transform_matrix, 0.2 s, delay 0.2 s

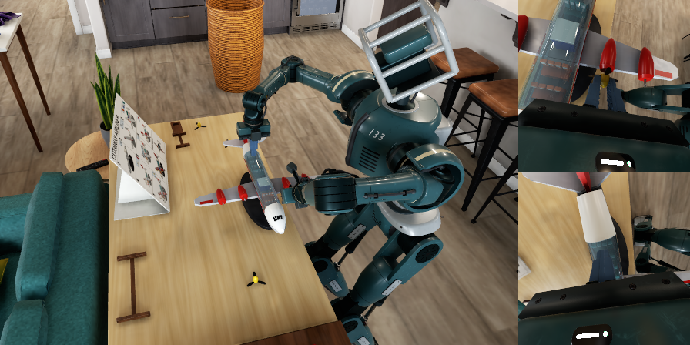R 376 -292 150, 1 0 -100, -100 1 -1, 0. L 298 -79 111, 0 -72 -70, -100 0 1, 14. Base. Camera 669 904 1069, -20 -75 -64, -97 25 1
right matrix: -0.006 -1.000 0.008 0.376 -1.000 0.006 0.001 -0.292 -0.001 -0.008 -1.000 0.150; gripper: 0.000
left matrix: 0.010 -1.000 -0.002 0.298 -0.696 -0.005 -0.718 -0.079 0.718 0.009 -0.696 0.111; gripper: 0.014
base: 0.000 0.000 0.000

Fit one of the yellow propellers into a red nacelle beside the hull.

right matrix: -0.005 -1.000 -0.002 0.376 -1.000 0.005 0.002 -0.292 -0.002 0.002 -1.000 0.137
left matrix: 0.008 -1.000 -0.004 0.299 -0.693 -0.003 -0.721 -0.094 0.721 0.009 -0.693 0.111; gripper: 0.007
